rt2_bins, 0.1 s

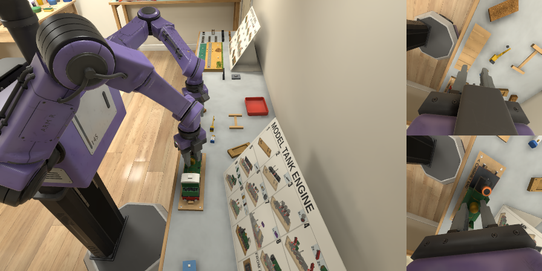R 383 24 100, -1 -1 -100, 77 63 -1, 29. L 375 261 114, 0 0 -100, 93 36 0, 33. Base. Camera 479 -485 701, -8 72 -69, 100 7 -3

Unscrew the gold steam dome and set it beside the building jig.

0 128 128 128 128 128 161 255 128 128 128 128 128 128 166 128 128 128
